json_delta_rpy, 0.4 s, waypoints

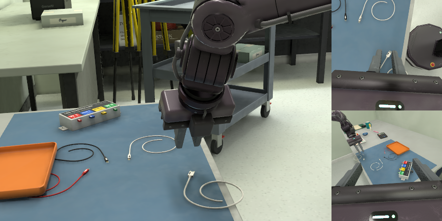R 462 -179 297, 37 89 -26, 92 -40 -4, 110. L 418 314 79, 14 -56 -82, -97 -24 -1, 21. Camera 428 1053 400, 3 -94 -34, -100 -2 -4

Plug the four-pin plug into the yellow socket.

{"right": {"position": {"x": 0.4, "y": -0.5, "z": -0.2}, "rotation": {"roll": 0.1, "pitch": 0.0, "yaw": 0.0}}, "left": {"position": {"x": -5.1, "y": -14.6, "z": -63.9}, "rotation": {"roll": 4.8, "pitch": 1.7, "yaw": -3.0}}}
